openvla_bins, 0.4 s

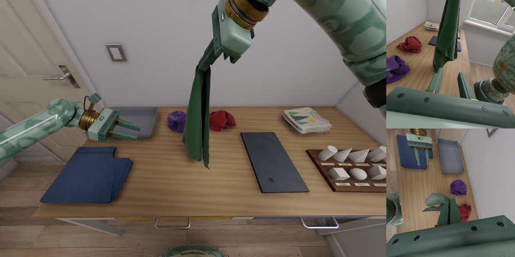R 28 -162 333, -43 28 86, -1 -95 31, 2. L -205 15 472, 91 30 29, 0 71 -71, 35. Base. Head 0 46. Camera 599, 0 -70 -72

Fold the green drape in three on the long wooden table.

128 128 128 128 128 128 0 128 128 128 128 128 128 82 128 128 128 128 128
